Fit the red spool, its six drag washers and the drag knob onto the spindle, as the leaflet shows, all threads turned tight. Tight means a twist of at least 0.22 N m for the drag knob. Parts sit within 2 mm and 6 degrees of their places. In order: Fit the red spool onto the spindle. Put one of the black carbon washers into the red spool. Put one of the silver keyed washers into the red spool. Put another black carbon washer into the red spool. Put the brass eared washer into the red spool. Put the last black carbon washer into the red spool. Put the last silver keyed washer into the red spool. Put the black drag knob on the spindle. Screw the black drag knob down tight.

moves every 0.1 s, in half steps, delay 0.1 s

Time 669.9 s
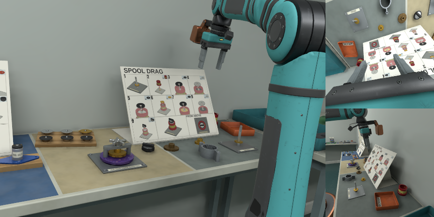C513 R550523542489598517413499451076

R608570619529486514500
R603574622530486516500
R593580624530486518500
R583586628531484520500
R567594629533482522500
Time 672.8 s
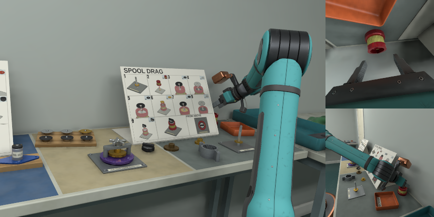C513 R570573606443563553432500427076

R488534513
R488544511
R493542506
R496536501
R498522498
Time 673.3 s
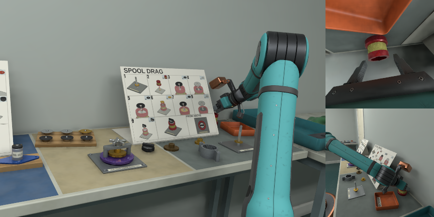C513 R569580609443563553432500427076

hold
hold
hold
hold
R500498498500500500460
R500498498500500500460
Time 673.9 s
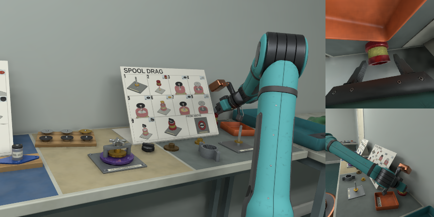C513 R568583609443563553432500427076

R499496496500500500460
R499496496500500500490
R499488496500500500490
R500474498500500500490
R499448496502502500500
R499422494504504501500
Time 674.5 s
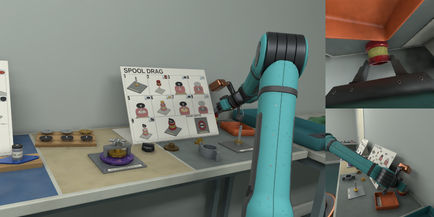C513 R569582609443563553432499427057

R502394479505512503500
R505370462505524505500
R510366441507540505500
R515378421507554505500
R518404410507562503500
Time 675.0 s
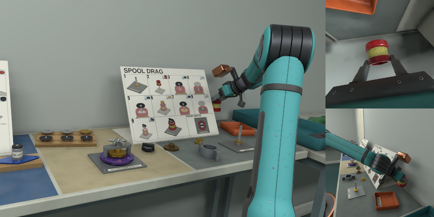C513 R569562604448560561424500435057

R519428404504566501500
R521448404502566500500
R520464408502562500500
R519474412500556500500
R516482419500552500500
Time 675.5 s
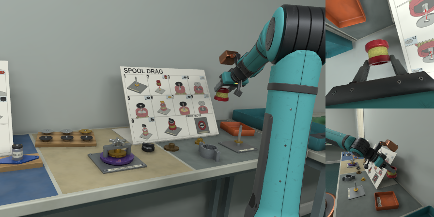C513 R573547586479558579403500475057

R515486425500548500500
R514490430502546498500
R515492432502544498500
R514494428500546498500
R515494423500548500500
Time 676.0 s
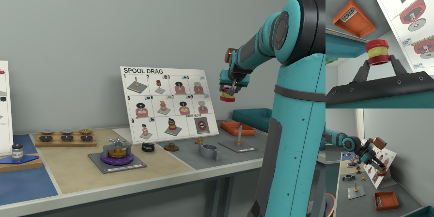C513 R577545571507558581400500509057

R517496413500554500500
R521496402500560500500
R523500393500566498500
R522504389498568498500
R522514387498568500500
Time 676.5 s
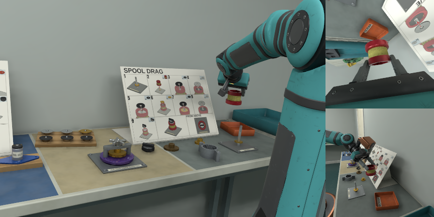C513 R580545553536559572411499545057

R520524390496566501500
R516540401496558503500
R512554420495548505500
R507556445495532505500
R504550469495518503500
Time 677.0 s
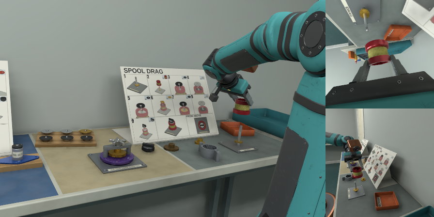C513 R584551532562560550438499578057

R501534485
R501522494496504501500
R499510496
hold
hold
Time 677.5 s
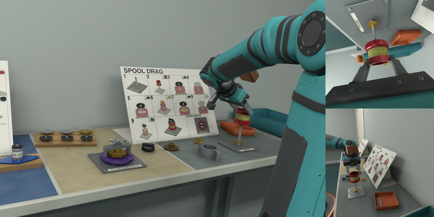C513 R585558529565563543445500583057

hold
hold
R500500498
R499502496
R499508496
R499514496
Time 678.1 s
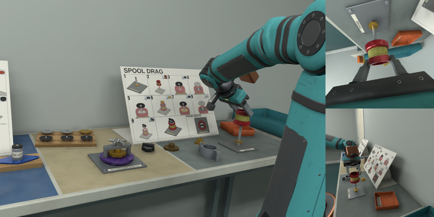C513 R584559528565563543445500583057

R500520498
R500524498
R500534498
R500544498
R500552498
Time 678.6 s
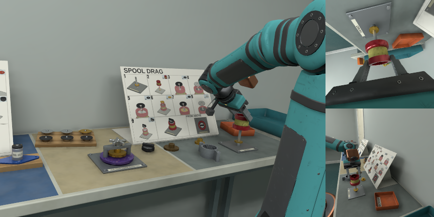C513 R584565528565563543445500583057

R499556496
R499550496
R499538496
R499526496
R499516496
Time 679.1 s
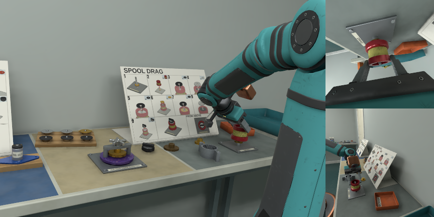C513 R585575528565563543445500583057

R499508496
hold
hold
R500496498500500500500
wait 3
R500498498500500500510
R500498498500500500509
hold
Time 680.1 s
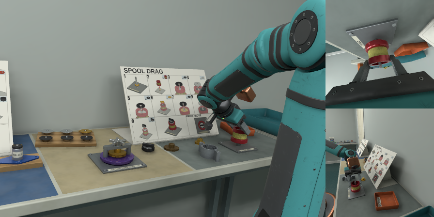C513 R585577528565563543445500583059

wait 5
R502498498
hold
hold
R500480498
R498462498
R489446496504494497500
R476440491505486493500
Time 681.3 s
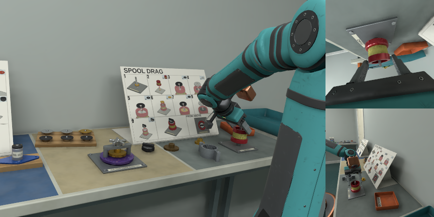C513 R584575528565563543445500583066

R445450481507470493500
R415466473505454493500
R391482465504442497500
R378492462502434500500
R369498459502430502500
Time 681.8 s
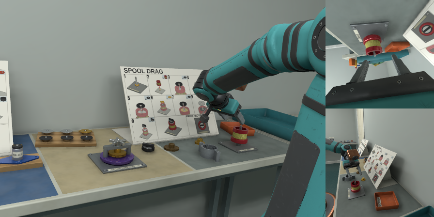C513 R572566525556559558428501569066

R367502458500428502500
R363502459500430502500
R363502459500430502500
R359502461500428502500
R359502461500428502500
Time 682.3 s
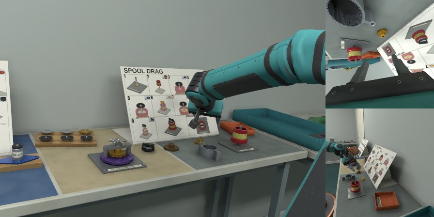C513 R545566517523558578404501528066

R357502462500428502500
R360502463500430502500
R365502467500432502500
R371500469500436502500
R380500473500442502500
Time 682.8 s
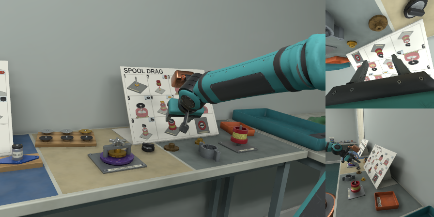C513 R517567509483559579402501479066

R391500477498448502500
R396500480498450502500
R396500482498450502500
R394498483500450502500
R390500484500448502500
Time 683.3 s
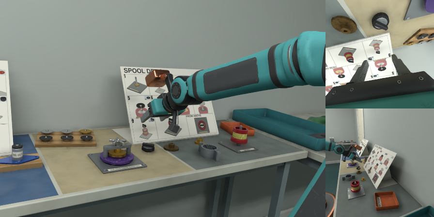C513 R495568505455559567417501444066

R385500485500446502500
R374500485500442502500
R364500483498436502500
R358504482498432502500
R357510480498432500500
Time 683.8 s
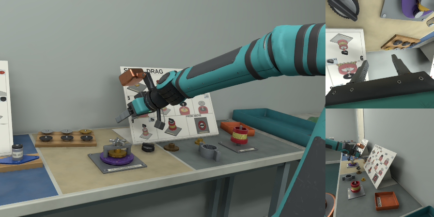C513 R471568502434560545444501417066

R374518483498438498500
R395526485497448496500
R428530488497462495500
R456530493497476495500
R479524496
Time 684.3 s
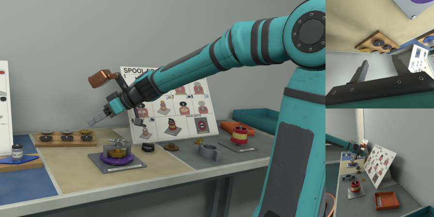C513 R445573498423563514483500401066

R491518498499494496500
hold
hold
hold
hold
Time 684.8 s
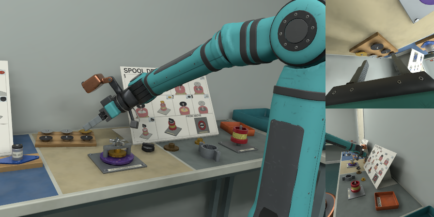C513 R443577498424564510487500401066

hold
R494510501500500500487
R488522502
R484538503
R486546503
R490546502
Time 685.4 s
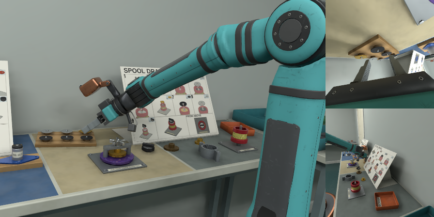C513 R441581499424564510487500401053

R496538499
R500524498
hold
R502502500
hold
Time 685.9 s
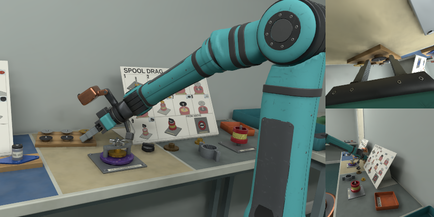C513 R440587499424564510487500401053

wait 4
R502496500
hold
hold
R502498500500500500460
R502498500500500500460
R502498500500500500460
R502498498500500500490
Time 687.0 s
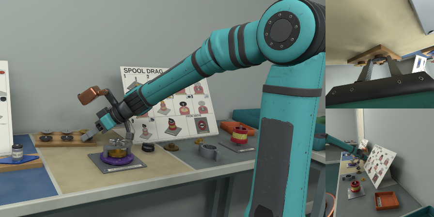C513 R440587499424564510487500401040

R502490498500500500490
R502474498500500502490
R512452500501504504500
R531432502502508508500
R566426505502518512500
R609430506502530512500
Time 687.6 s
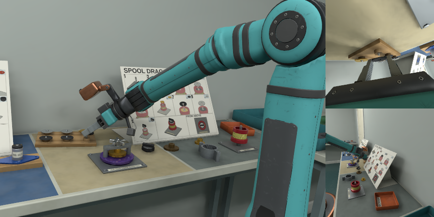C513 R442582499423563512485500401040

R644444507502540508500
R665460509501546504500
R674472511502550500500
R677480515502550498500
R677482517502552498500
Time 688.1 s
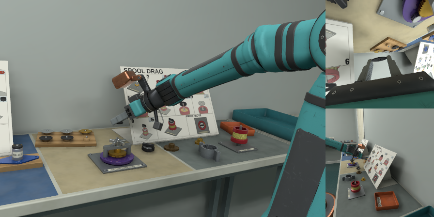C513 R469571501425558532460499408040

R680484520500552498500
R681484524500552498500
R681482528500554498500
R680482533502554498500
R681482536502554498500
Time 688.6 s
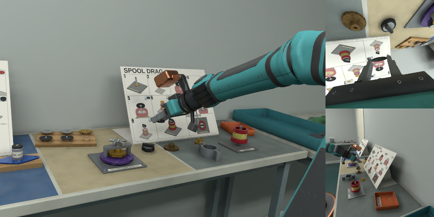C513 R506567506441559556431499428040

R680482543502554498500
R679482547500554498500
R678482553500556498500
R679482557500556498500
R678484562500556498500
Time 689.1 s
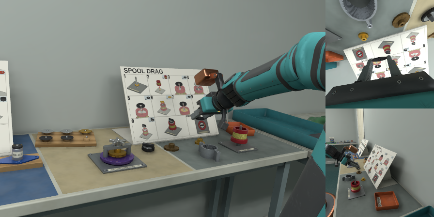C513 R542563515466559573409499458040

R676488562499554496500
R661500557495550497500
R636516548493544497500
R601528532491532498500
R563534518491520498500
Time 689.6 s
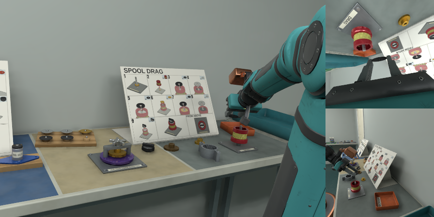C513 R575562527494561579400499493040

R532530508493510497500
R513524502
R504514499
hold
hold
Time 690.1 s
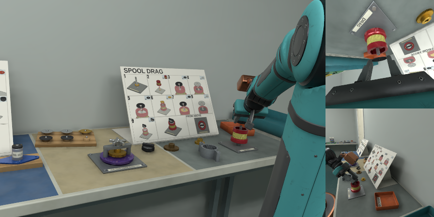C513 R583568529501564577400500502040

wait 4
R500500498
R500504498
R500510498
R502514498
R502514500
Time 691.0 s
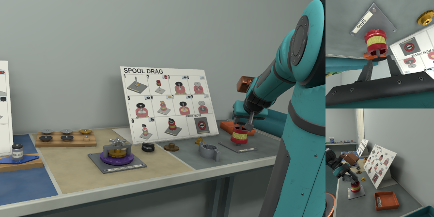C513 R583569529501564577400500502040

R502512500
R500508500
hold
hold
hold
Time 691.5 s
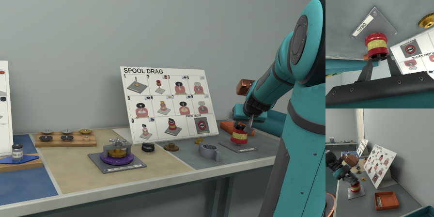C513 R583572529501564577400500502040

R500498498500500500513
hold
hold
hold
hold
